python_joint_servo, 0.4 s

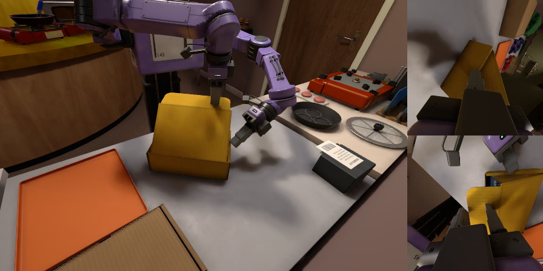R joints 110 14 74 69 -18 -108 25, 528 -17 210, -22 15 -97, 84 -48 -26, 48. L joints 83 19 83 51 -19 -68 30, 642 2 89, 0 -79 -62, 0 -62 79, 0. Torso joints 706. Base. Camera 981 -323 467, -68 40 -62, 49 87 4
right.servo_j([1.923, 0.253, 1.289, 1.197, -0.317, -1.882, 0.437])
right.gripper.move(0.048)
left.servo_j([1.450, 0.333, 1.441, 0.888, -0.325, -1.185, 0.523])
left.gripper.move(0.000)
torso.move(0.706)
base.move(0.000, 0.000, 0.000)

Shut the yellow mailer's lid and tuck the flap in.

right.servo_j([1.968, 0.245, 1.232, 1.233, -0.418, -1.800, 0.512])
right.gripper.move(0.024)
left.servo_j([1.442, 0.312, 1.424, 0.874, -0.342, -1.182, 0.524])
